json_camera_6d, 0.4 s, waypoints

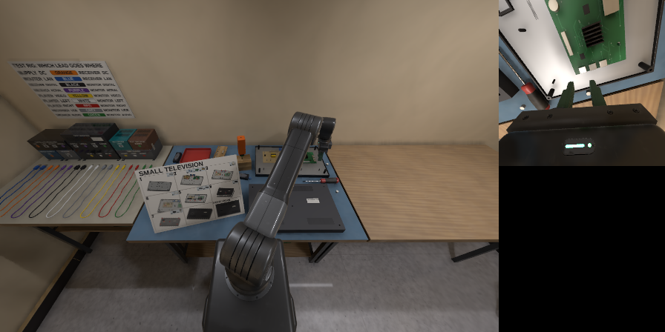R 435 -56 1026, 11 72 69, 25 -69 68, 29. Base. Head 0 45. Camera 757, 0 -71 -71
{"arm": {"position": [0.435, -0.056, 1.026], "rotation": [-0.962, -0.099, 0.255, 0.251, -0.692, 0.677], "gripper": 0.029}, "base": [0.000, 0.000, 0.000], "head": [0.001, 0.785]}

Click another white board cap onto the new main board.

{"arm": {"position": [0.499, -0.051, 1.030], "rotation": [-0.978, 0.044, 0.204, 0.113, -0.709, 0.696], "gripper": 0.029}, "base": [0.000, 0.000, 0.000], "head": [0.001, 0.785]}
